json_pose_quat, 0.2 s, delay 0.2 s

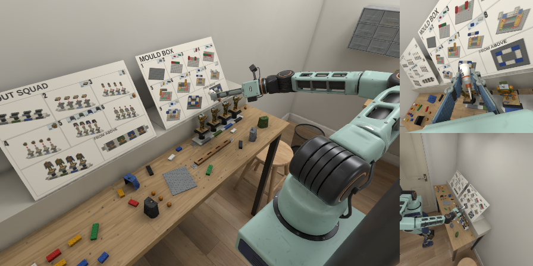R 557 -203 190, 76 55 -35, 43 -82 -37, 25. Base. Camera -35 394 635, 60 -51 -61, -64 -77 1
{"arm": {"position": [0.557, -0.203, 0.190], "rotation": [0.283, -0.816, -0.092, -0.496], "gripper": 0.025}, "base": [0.000, 0.000, 0.000]}

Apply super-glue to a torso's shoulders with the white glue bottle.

{"arm": {"position": [0.517, -0.235, 0.177], "rotation": [0.368, -0.824, 0.168, -0.396], "gripper": 0.022}}
